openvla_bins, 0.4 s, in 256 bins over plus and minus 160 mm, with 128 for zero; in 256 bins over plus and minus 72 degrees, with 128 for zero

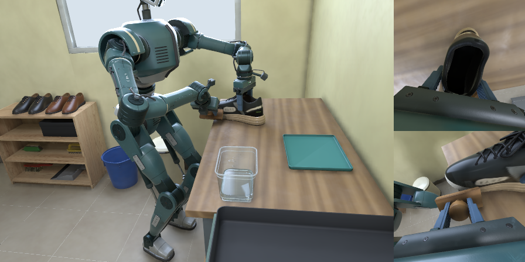R 60 -84 1291, 27 33 91, 94 12 -32, 37. L 213 -116 1278, 8 90 44, -63 39 -67, 69. Base. Camera 517, -7 -91 -42

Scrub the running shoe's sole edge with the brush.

155 136 112 138 129 125 0 128 128 128 128 128 128 141 128 128 128
